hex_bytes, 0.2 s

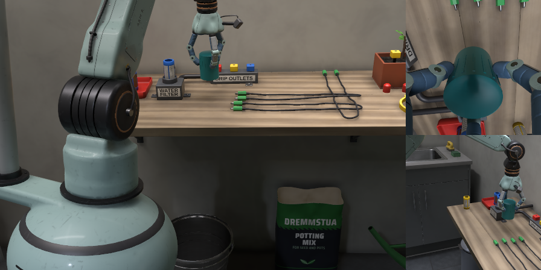R -1 458 1392, 0 100 0, -67 0 -74, 51, tips 0 -33 146, 28 17 146, -29 18 146. Camera 582, -2 45 89, 100 4 0

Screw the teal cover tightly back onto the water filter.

73B85F62A7FB80476DBFA800800800800800800800800800
